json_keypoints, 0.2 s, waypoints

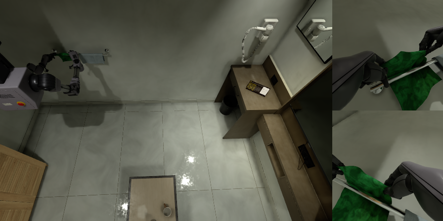R 709 -112 1116, 78 49 -39, 40 9 91, 0, tips 11 43 124, 21 53 126, 5 50 127, -11 47 122, -28 48 109. L 711 65 1080, 73 -57 -39, -39 13 -91, 0, tips 18 -72 112, 24 -88 129, 5 -32 116, -12 -43 56, -28 -40 50. Base. Camera -811 -956 2362, 51 -7 -86, -9 -100 3
{"right": {"points": [615.4, -171.5, 1163.3, 704.6, -113.2, 1107.1, 712.6, -111.3, 1125.3], "thumb": [10.9, 43.3, 123.6], "index": [20.9, 52.9, 126.4], "middle": [5.0, 50.0, 126.7], "ring": [-10.8, 47.2, 122.0], "little": [-28.3, 48.3, 108.9]}, "left": {"points": [624.2, 133.0, 1126.4, 707.5, 66.3, 1070.4, 715.2, 63.6, 1088.7], "thumb": [18.4, -71.8, 112.0], "index": [24.1, -87.6, 128.7], "middle": [5.0, -31.6, 115.7], "ring": [-11.8, -42.8, 56.1], "little": [-27.7, -40.0, 50.5]}, "base": [0.0, 0.0, 0.000]}

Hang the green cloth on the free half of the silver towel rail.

{"right": {"points": [603.9, -171.3, 1141.9, 694.8, -113.2, 1088.3, 702.2, -111.2, 1106.8], "thumb": [20.9, 80.7, 100.8], "index": [18.8, 26.2, 113.1], "middle": [5.0, 36.3, 118.3], "ring": [-11.2, 47.2, 122.0], "little": [-28.7, 48.7, 108.9]}, "left": {"points": [615.8, 133.7, 1104.8, 700.8, 66.9, 1051.7, 707.9, 64.3, 1070.2], "thumb": [19.7, -78.7, 106.7], "index": [24.0, -78.7, 129.4], "middle": [5.0, -30.1, 115.1], "ring": [-11.6, -42.3, 56.2], "little": [-27.5, -40.1, 50.4]}, "base": [-0.1, -0.1, 0.000]}
